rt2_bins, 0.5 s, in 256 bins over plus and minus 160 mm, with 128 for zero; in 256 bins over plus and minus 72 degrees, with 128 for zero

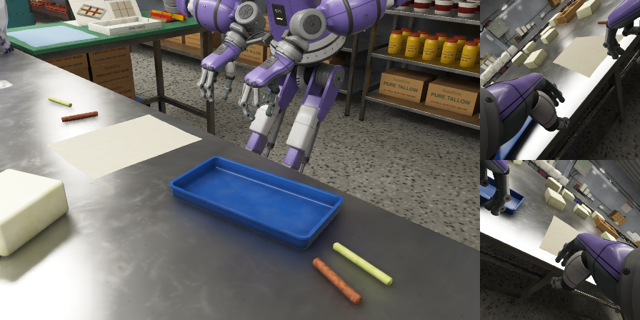R 450 142 80, 8 -1 -100, 99 -14 8, 33, tips 15 23 124, 24 71 125, 6 71 125, -10 40 66. L 484 330 94, 1 1 -100, -94 34 -1, 33, tips 15 -23 124, 24 -71 125, 6 -71 125, -10 -40 66. Base. Camera 1195 988 466, -62 -63 -46, -71 70 0

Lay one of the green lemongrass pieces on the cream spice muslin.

0 128 128 128 128 128 128 167 128 128 128 128 128 128 128 128 128 128 128 128 128 128 128 128 128 128 167 128 128 128 128 128 128 128 128 128 128 128 128 136 149 128
